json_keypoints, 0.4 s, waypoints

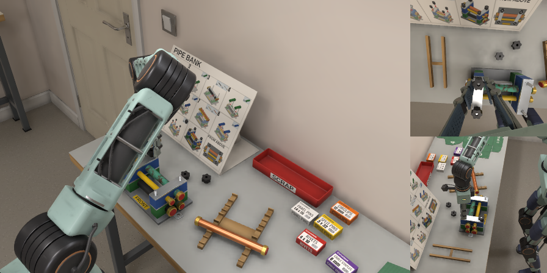R 502 286 126, 0 0 -100, 20 -98 0, 29. Base. Camera -139 -493 974, 59 51 -63, 66 -75 0
{"arm": {"points": [502.0, 285.5, 246.0, 496.8, 309.6, 126.0, 506.6, 261.6, 125.9]}, "base": [0.0, 0.0, 0.000]}

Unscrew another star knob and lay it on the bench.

{"arm": {"points": [501.8, 285.7, 245.5, 486.4, 299.9, 125.5, 516.7, 271.4, 125.5]}, "base": [-0.6, 0.4, 0.000]}
